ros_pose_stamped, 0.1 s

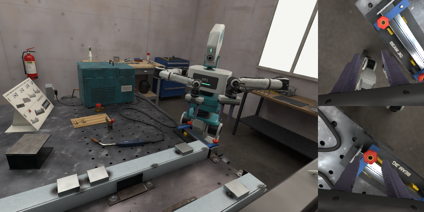R 325 0 140, 1 1 -100, -3 100 1, 48. L 373 239 215, -1 1 -100, 51 -86 -1, 48. Base. Camera 1529 366 719, -81 -44 -39, -51 85 10
right_pose: {position: {x: 0.3249, y: -0.0001, z: 0.1395}, orientation: {x: -0.014, y: 1.000, z: 0.003, w: 0.003}}
right_gripper: {position: 0.0484}
left_pose: {position: {x: 0.3735, y: 0.2386, z: 0.2145}, orientation: {x: -0.964, y: -0.267, z: 0.001, w: 0.005}}
left_gripper: {position: 0.0479}
base: {forward: 0.0000, left: 0.0000, turn_left: 0.000}

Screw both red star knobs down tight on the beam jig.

right_pose: {position: {x: 0.3247, y: -0.0002, z: 0.1391}, orientation: {x: -0.014, y: 1.000, z: 0.003, w: 0.003}}
left_pose: {position: {x: 0.3821, y: 0.2380, z: 0.2062}, orientation: {x: -0.912, y: -0.410, z: 0.000, w: 0.004}}
